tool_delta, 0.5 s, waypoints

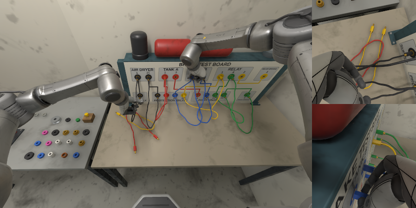R 232 449 638, -16 89 43, 98 19 -3, 0, tips 18 39 122, 19 62 124, 7 49 68, -11 47 60. L -85 462 422, 70 56 44, 62 -78 1, 7, tips 17 -34 123, 18 -68 124, 7 -47 80, -10 -43 72. Base. Head -1 47. Camera 703, 0 73 68, 100 0 0

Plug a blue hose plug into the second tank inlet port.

R501501499500501500499t500499500i500501500m500500500r500500500 L502499502500500500501t500501499i500500500m500500500r500500500 B501500500
